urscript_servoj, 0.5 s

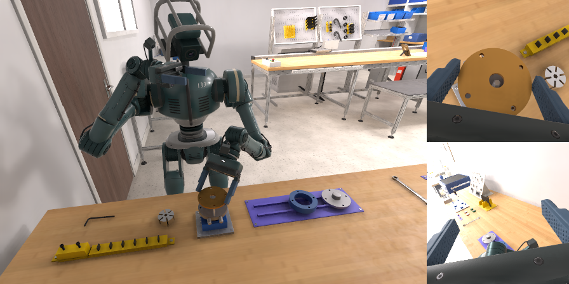R joints 72 23 -31 133 -124 72 35, 383 19 469, 54 84 -7, 84 -54 0, 110. L joints 32 16 -28 113 -146 81 3, 525 45 132, 58 -49 -65, -64 -77 1, 95. Torso joints 404. Base. Camera 1036 -2 604, -87 10 -48, 13 99 -4
servoj([1.2490, 0.3954, -0.5377, 2.3241, -2.1611, 1.2498, 0.6183]) # right
rq_move(0) # right
servoj([0.5609, 0.2747, -0.4939, 1.9778, -2.5478, 1.4200, 0.0602]) # left
rq_move(34) # left
set_torso([0.404])
set_base([0.000, 0.000, 0.0000])

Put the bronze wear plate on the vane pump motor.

servoj([0.5538, 0.2603, -0.4868, 1.9750, -2.5585, 1.4213, 0.0497]) # left
rq_move(57) # left
